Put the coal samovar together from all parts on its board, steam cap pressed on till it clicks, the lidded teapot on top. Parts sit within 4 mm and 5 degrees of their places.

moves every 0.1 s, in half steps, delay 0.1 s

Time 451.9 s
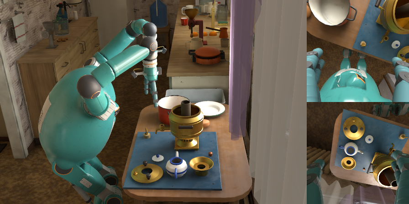C525 R489672625501600500478500598126t500425646i512574647m488574647e431641587 L488681716500600500521500402126t500575645i512426647m488426647e466637785

hold
R500494500e493490505 L500494500e504502499
R497480500e481468511 L497480500e512502499
R494464499500500497500e473446514 L496462501500500497500e512492496
R494448499e473432517 L497448500e505478494
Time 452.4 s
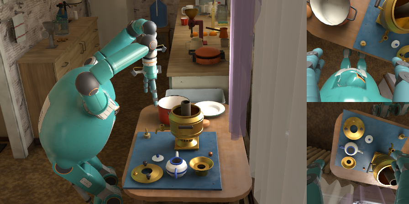C525 R489669625501600500478500598126t500425646i512574647m488574647e429638589 L488678715500600500521500402126t500575645i512426647m488426647e467638785

R496444498e477430516 L496442498e501470492
R497448500502500499500e482434513 L497446500502500499500e496466491
R500452500500500497500e484438509 L498452501e491464494
R499456498e487440506 L499456498e488464494
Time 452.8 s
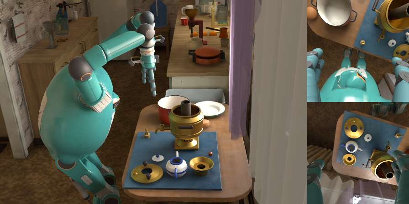C525 R488657625503600501478499598126t500425646i512574647m488574647e424624592 L487665715502600501521500402126t500575645i512426647m488426647e467632784

R499460498e487440506 L500460500e485464493
R500464500e489440508 L500464500e484468494
R503470500501500502500e491438511 L503470500e484474494
R508482501500500503500e496438515 L506484501500500503500e481482494
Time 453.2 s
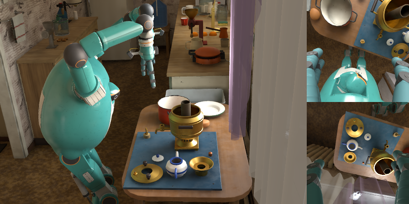C525 R488648625503600501478500598126t500425646i512574647m488574647e421611594 L487656715502600501521500402126t500575645i512426647m488426647e464624782

R511500502500500503500e503460515 L510504503498500504500e493502497
R508506501500500503500 L508510501498500504500
hold
R500496500
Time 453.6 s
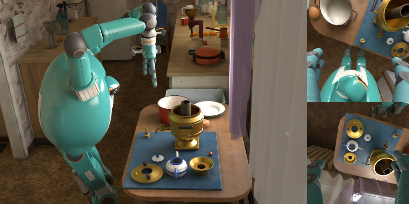C525 R490648625500600500478500598126t500425646i512574647m488574647e422602597 L489657716499600500521500402126t500575645i512426647m488426647e462623781

hold
E509500
hold
hold
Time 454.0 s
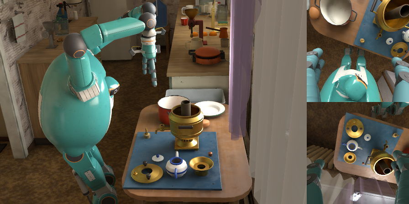C525 R489648625501600500478500598126t500425646i512574647m488574647e421602597 L488656715500600500521500402126t500575645i512426647m488426647e462623781

hold
hold
hold
B500499499
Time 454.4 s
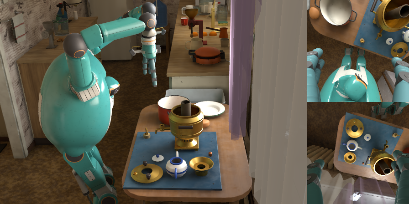C525 R489648625501600500478500598126t500425646i512574647m488574647e421602597 L488656715500600500521500402126t500575645i512426647m488426647e462623781

B498496489
B496489473
B494484460
B494484461
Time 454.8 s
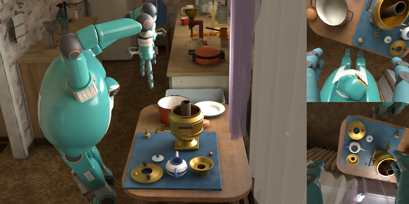C525 R485647618501600500483500599126t500425646i512574647m488574647e417602594 L489656709499600499516499401126t500575645i512426647m488426647e465623777

B496490474
hold
hold
hold
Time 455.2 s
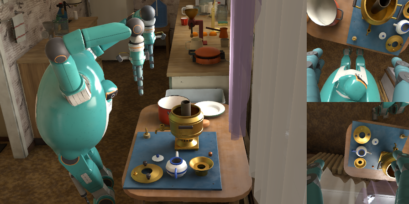C525 R478648607501600501489500599126t500425646i512574647m488574647e407602587 L488656697500600500510500400126t500575645i512426647m488426647e469623766

hold
hold
hold
hold
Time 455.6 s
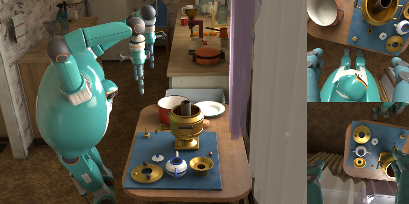C525 R478648608501600500489500599126t500425646i512574647m488574647e408602588 L488656698500600500510500400126t500575645i512426647m488426647e469623767

hold
L500500500
hold
hold
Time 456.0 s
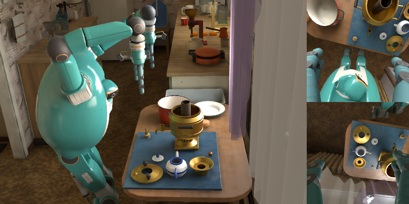C525 R479648608501600500489500599126t500425646i512574647m488574647e408602588 L488656698500600500510500400126t500575645i512426647m488426647e469623767

R500502497500502500500
R501508489502504499500
R500514482502506499500
R499520474503508497500
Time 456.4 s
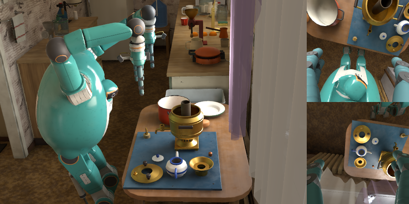C525 R479649607501600501491499600126t500425646i512574647m488574647e408603587 L488656698500600500510500400126t500575645i512426647m488426647e469623767

R500526469503512497500e492522475
R502532465503512497500e494528468
R502540465504512499500e496530467
R503548466506514498500e495534465
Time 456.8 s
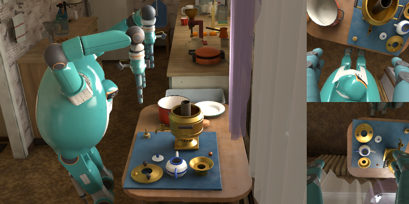C525 R479655600503600503499497600126t500425646i512574647m488574647e406607582 L488656698500600500510500400126t500575645i512426647m488426647e469623767

R504558468506514500500e498540463
R507564471506512500500e503544463
R508570478506510500500e506546464
R509578489506510500500e512548464
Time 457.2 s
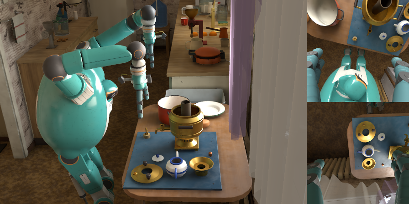C525 R480668593504600508509492599126t500425646i512574647m488574647e406616574 L488656698500600500510500400126t500575645i512426647m488426647e469623767

R510582499505508503500e520550465
R513584510505504503500e528552468
R515582521503500503500e532550473
R516582531503498503500e539546478
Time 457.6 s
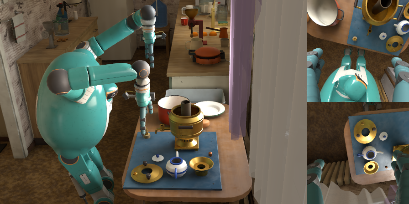C525 R483686594502599512514488598126t500425646i512574647m488574647e410626566 L488656698500600500510500400126t500575645i512426647m488426647e469623767

R515578540503494503500e544542484
R511574548500492503500e548538489
R510570552497490503500e552532493
R509560555497488500500
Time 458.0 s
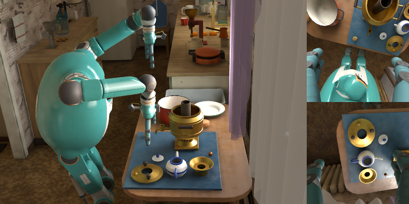C525 R486702603499599512510488599126t500425646i512574647m488574647e419636563 L488656698499600500510500400126t500575645i512426647m488426647e470623767

R504554554497486500500
R500550552496486501500e550516507
R500542550494486500500e547508510
R499534545495486497500e541496515
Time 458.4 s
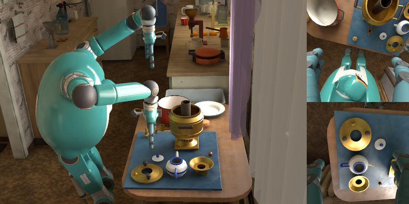C525 R487715616498600508498492600126t500425646i512574647m488574647e433640564 L488656698500600500510500400126t500575645i512426647m488426647e469623767

R494530539493488498500e540498513
R493524535493488498500e536498515
R493520526494488500500e530494517
R495516522496490498500e524492514
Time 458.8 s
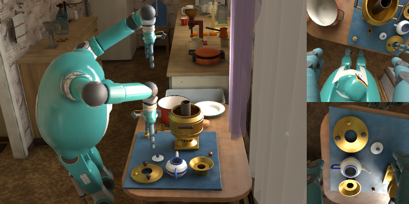C525 R486720622499600503490497599126t500425646i512574647m488574647e439640566 L488656698500600500510500400126t500575645i512426647m488426647e469623767

R494512518496492498500e517492511
R495508512496494498500e513494510
R496506508499496498500e507496505
Re507496502
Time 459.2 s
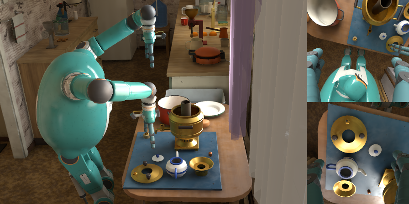C525 R485722626500600500485500599126t500425646i512574647m488574647e444638569 L488656698500600500510500400126t500575645i512426647m488426647e469623767

hold
hold
hold
R495516494 L496508517e495496519
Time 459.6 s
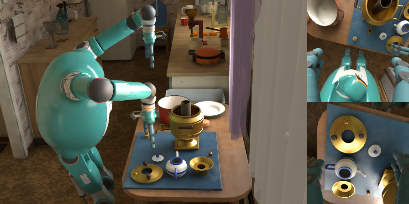C525 R485723626500600500484500599126t500425646i512574647m488574647e445638569 L488656698500600500510500400126t500575645i512426647m488426647e469623767

R490536488 L492518538e485488547
R482560479 L487530563e474484572
R477576472499498498500 L483536579e471496587
R476582471 L481542589e473516593
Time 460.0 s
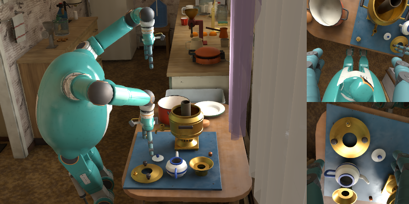C525 R483732623500600500484500599126t500425646i512574647m488574647e444640568 L486661708500600500510500400126t500575645i512426647m488426647e466621776

R478580471 L482546594e471526593
R484562477 L482544594
R486544483 L482546596
R492522491 L480546595
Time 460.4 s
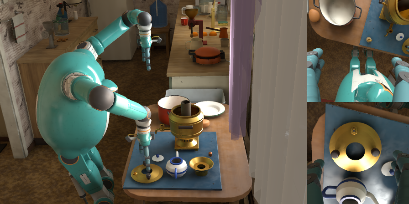C525 R479747617500600500483500599126t500425646i512574647m488574647e445645567 L482671728500600499510499400126t500575645i512426647m488426647e459625795

L480544595
L481542592
R500500500 L481540584
L487532566
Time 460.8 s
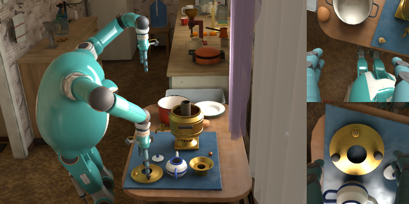C525 R478749616500600500483500599126t500425646i512574647m488574647e445646567 L477681750500600499510499400126t500575645i512426647m488426647e444634817

L490522545502500499500
L495510522
hold
hold
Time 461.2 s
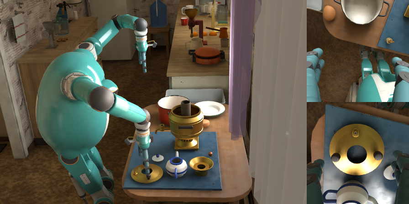C525 R478749616500600500483500599126t500425646i512574647m488574647e445646567 L476684756500600500510499400126t500575645i512426647m488426647e439636821

hold
R505512496
R508524494
R506530495
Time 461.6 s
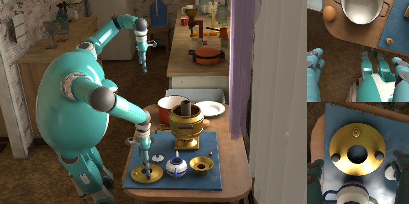C525 R479751616500600500483500599126t500425646i512574647m488574647e445646567 L476684756500600500510500400126t500575645i512426647m488426647e440635821

R503530497
R502530499498500501500
R500526500
R500514500 L500502500
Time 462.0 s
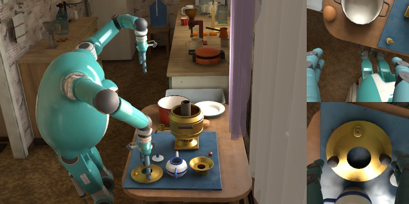C525 R479757615500600499483501599126t500425646i512574647m488574647e449649568 L476684756500600500510500400126t500575645i512426647m488426647e440635821

R500504500
hold
Rt500504500i500496500m500496500
Rt500512500i500488500m500488500
hold
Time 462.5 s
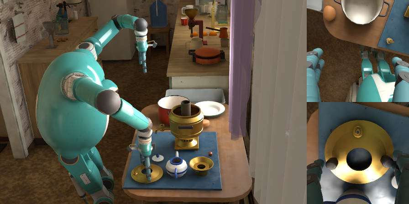C525 R480758615500600499483501599126t500426646i512573647m488573647e450650569 L476684756500600500510500400126t500575645i512426647m488426647e440636821

Rt500510500i500490500m500496500
Rt500502502i500499501
Rt500512504i500491503m500489503
Rt500523505i500483504m500480504
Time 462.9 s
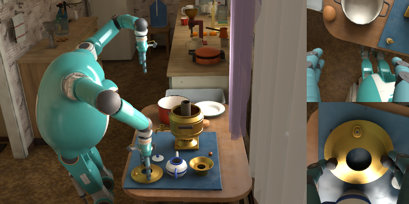C525 R480759615500600499483501599117t500432645i512565646m488567646e450650569 L476684756500600500510500400126t500575645i512426647m488426647e440636821

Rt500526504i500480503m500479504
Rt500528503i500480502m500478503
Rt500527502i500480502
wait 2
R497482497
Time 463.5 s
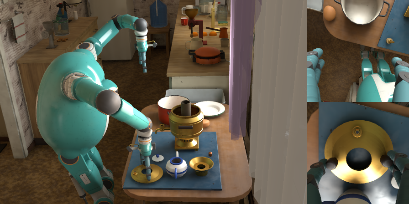C525 R480758615500600499483501599114t500434646i512563647m488565647e450650569 L476684756500600500510500400126t500575645i512426647m488426647e440636821

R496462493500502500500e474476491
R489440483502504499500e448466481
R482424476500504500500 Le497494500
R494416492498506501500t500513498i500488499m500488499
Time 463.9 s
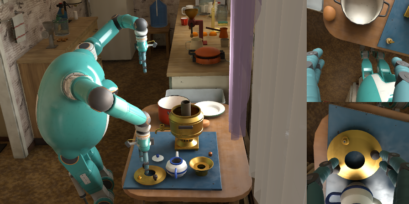C525 R477749613500600500485500599074t500457649i512547649m488547650e444646567 L476684756500600500510500400126t500575645i512426647m488426647e440636821

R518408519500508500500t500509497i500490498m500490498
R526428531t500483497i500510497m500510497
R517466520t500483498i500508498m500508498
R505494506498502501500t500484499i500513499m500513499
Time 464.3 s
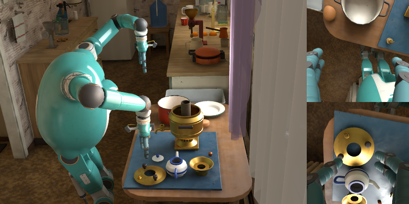C525 R480732616500600500489500599072t500456647i512544648m488544648e436641565 L476684756500600500510500400126t500575645i512426647m488426647e439635821

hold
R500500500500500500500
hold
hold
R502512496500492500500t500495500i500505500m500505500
